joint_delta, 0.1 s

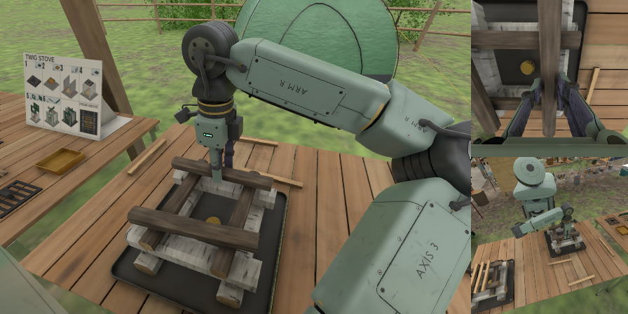R joints 25 111 -61 116 -57 105 0, 498 233 148, 0 0 -100, 98 20 0, 27. Torso joints 519. Base. Camera 230 42 459, 67 38 -64, 49 -87 0

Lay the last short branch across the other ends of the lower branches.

R501497497505496496501490 B500500500
